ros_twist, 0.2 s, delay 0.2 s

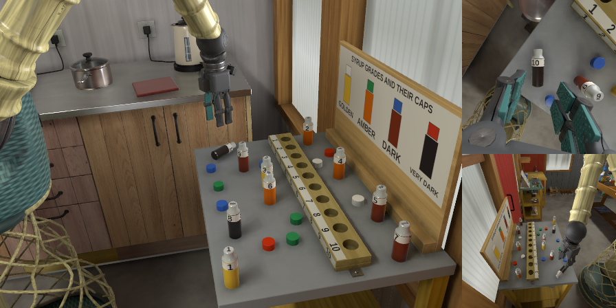R 671 -182 1000, 0 0 -100, -1 -100 0, 50. Base. Camera 126 -1179 1497, 44 76 -49, 84 -53 -7

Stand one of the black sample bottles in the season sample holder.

twist: {linear: {x: -0.007, y: -0.003, z: -0.020}, angular: {x: 0.00, y: 0.00, z: 0.00}}
gripper: {position: 0.050}
cmd_vel: {linear: {x: 0.000, y: 0.000}, angular: {z: 0.00}}
